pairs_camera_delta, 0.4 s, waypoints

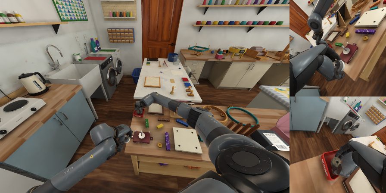R -50 132 870, 0 78 62, -49 -54 68, 31, tips 17 23 123, 26 71 124, 6 70 124, -14 43 56. L -113 256 585, 0 78 62, -49 54 -68, 38, tips 17 -18 124, 26 -73 125, 6 -72 125, -13 -42 57. Base. Camera 690, 0 -78 -63

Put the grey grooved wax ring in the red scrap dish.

R: position x=+1 y=+17 z=+13 rotation rx=+0.1 ry=+0.0 rz=+0.0 grip=-14 thumb thumb_x=+0 thumb_y=+2 thumb_z=+0 index index_x=+0 index_y=-1 index_z=+0 middle middle_x=+0 middle_y=-1 middle_z=+0 ring ring_x=+0 ring_y=+0 ring_z=+0 | L: position x=+0 y=+0 z=+0 grip=-15 thumb thumb_x=+1 thumb_y=-14 thumb_z=-2 index index_x=-1 index_y=+8 index_z=-1 middle middle_x=+0 middle_y=+6 middle_z=-2 ring ring_x=+0 ring_y=+1 ring_z=+0 | base forward=+0 left=+0 turn_left=+0.0
